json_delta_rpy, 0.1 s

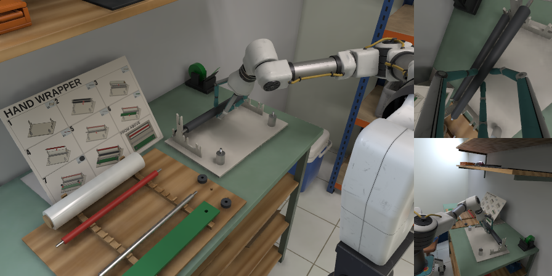R 649 -235 926, 51 2 -86, -85 -10 -51, 32, tips 0 -20 198, 19 13 200, -21 12 200. Base. Camera -79 510 1616, 57 -54 -62, -68 -73 1

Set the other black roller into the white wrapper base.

{"arm": {"position": {"x": 0.3, "y": -0.1, "z": -6.9}, "grip": 0.10}}
